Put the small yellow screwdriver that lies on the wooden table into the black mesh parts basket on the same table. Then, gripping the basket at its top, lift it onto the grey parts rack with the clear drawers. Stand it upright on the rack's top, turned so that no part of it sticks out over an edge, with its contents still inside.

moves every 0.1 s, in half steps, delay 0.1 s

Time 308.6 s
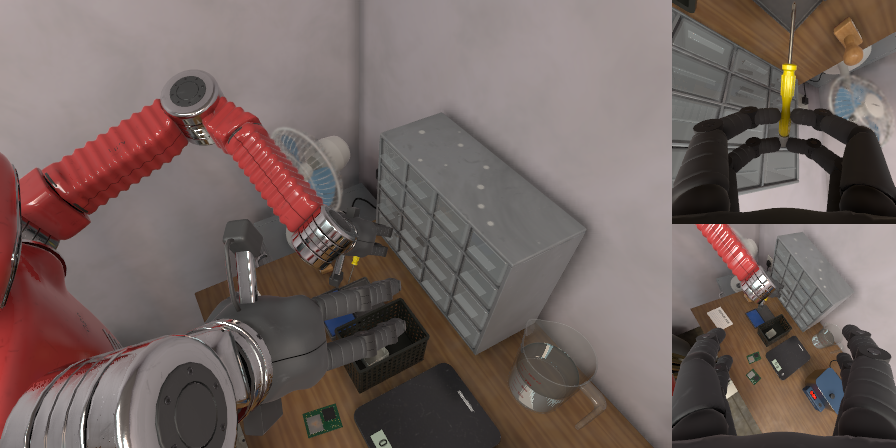C547 R493588307529568567595473487126t518426647i518574647m482574647r482426647e493604211 L510660395533569565410501544008t518513630i518489630m482489630r482510630e438600418

L519492407511536493500
L521496405509536493500
L521498407509536493500
L518498417507532493500
L516498430505528495500
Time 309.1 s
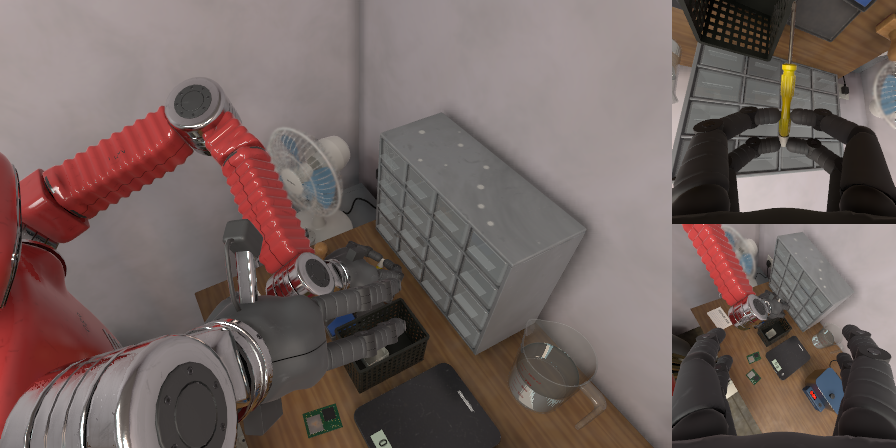C547 R493588308529568567595473487126t518426647i518574647m482574647r482426647e493604211 L516659371556560556429501570008t518513630i518489630m482489630r482510630e443598407

L511496452504518498500
L504496469504512498500
L502496486
hold
hold
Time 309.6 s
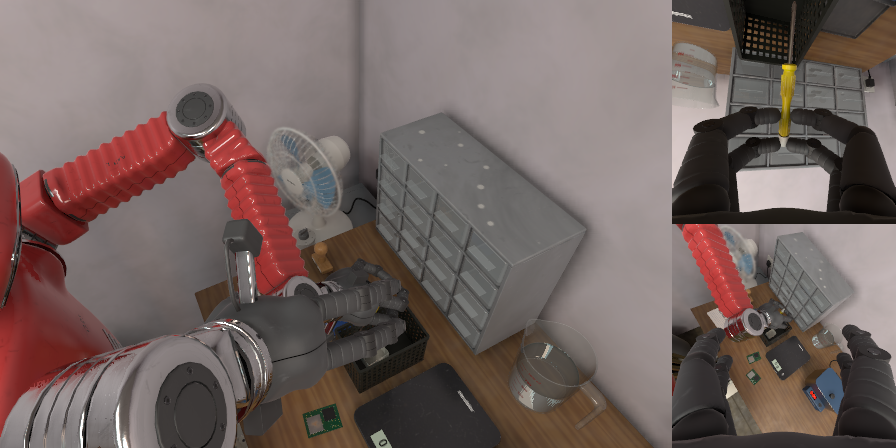C547 R493588307529568567595473487126t518426647i518574647m482574647r482426647e493604211 L519659362564557551438500578008t518513630i518489630m482489630r482510630e446597401

L498498500
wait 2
L498514500e503516506
L498532502
L498554504
L500564504
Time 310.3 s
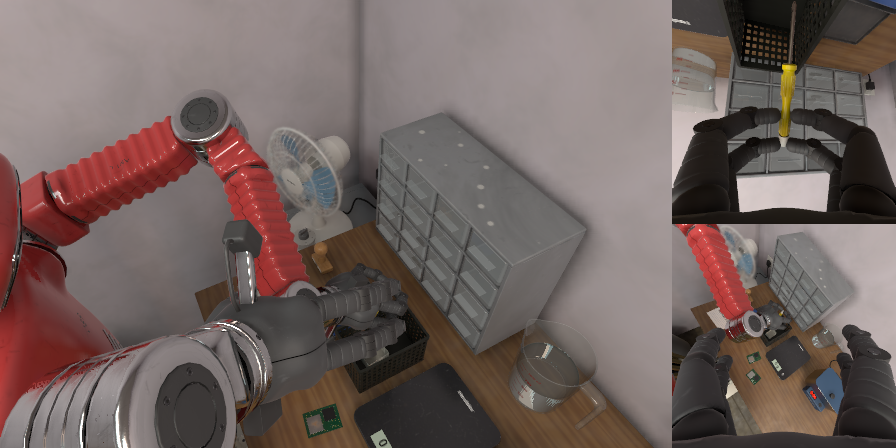C547 R493588307529568567595473487126t518426647i518574647m482574647r482426647e493604211 L519664362564558551438500578008t518513630i518489630m482489630r482510630e447600401

L498566502
L498558500
L498544500
L498534500
L498526500
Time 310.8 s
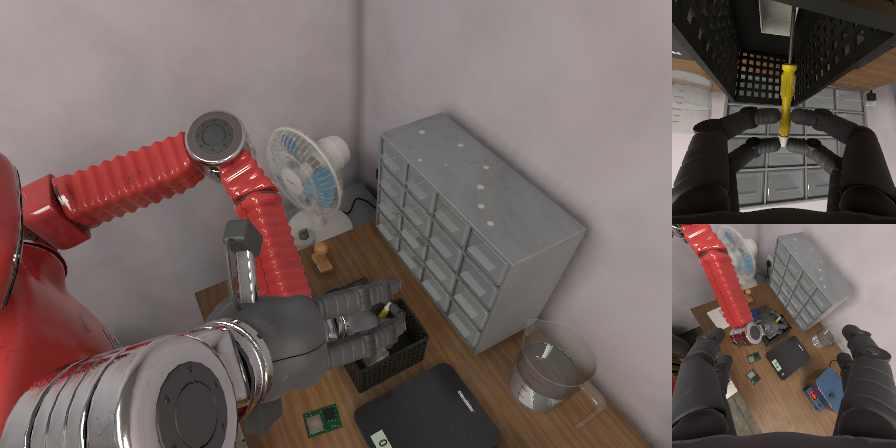C547 R493588307529568567595473487126t518426647i518574647m482574647r482426647e493604211 L519679363564557551437500578008t518513630i518489630m482489630r482510630e449608400

L498518500
L500508500
Lt500499500i500504499m500504498r500495498
L498498498i500501499m500501499r500498499
Lt500501500i500499500m500499500r500501500
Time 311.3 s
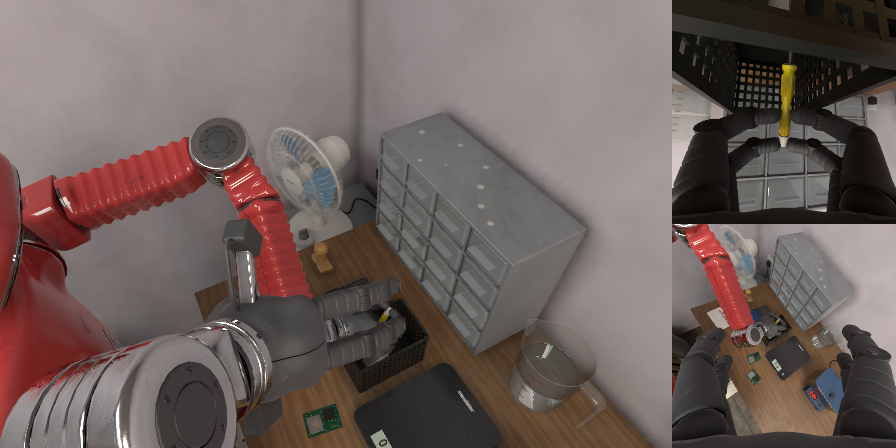C547 R493588307529568567595473487126t518426647i518574647m482574647r482426647e493604211 L519682363564557551438500578009t518514630i518489630m482489630r482510630e450611399

hold
Li500499500m500499500r500501500
Lt500502500i500498500m500498500r500502500
Lt500505500i500494500m500494500r500507500
Li500494500m500493500r500507500
